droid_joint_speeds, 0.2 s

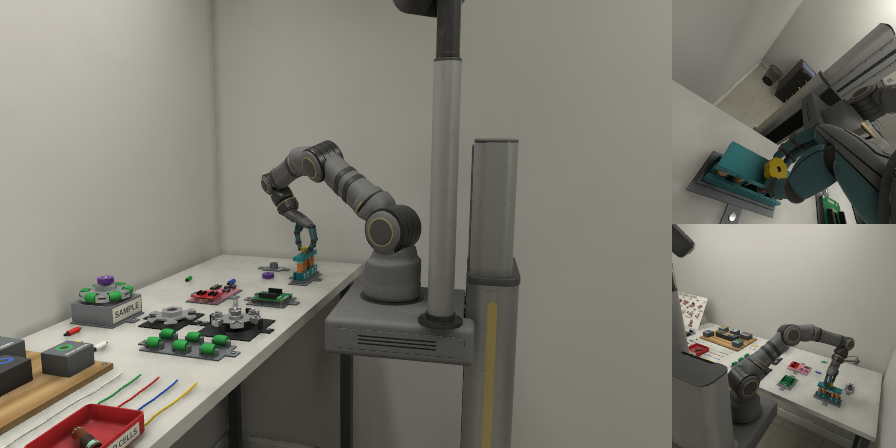R joints 24 49 -26 65 5 103 154, 360 -293 97, 0 0 -100, -93 38 0, 21, tips 12 21 105, 20 55 105, 5 54 105. Torso joints 492. Base. Camera -117 1267 436, 24 -96 -16, -97 -24 0

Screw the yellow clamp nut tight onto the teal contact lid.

[-0.06, -0.05, 0.01, 0.10, -0.12, -0.10, -0.16, 0.71, 0.000, -0.006, 0.002, 0.006, 0.013, 0.001, 0.000, 0.009, 0.001, 0.000, 0.000, 0.000, 0.00]
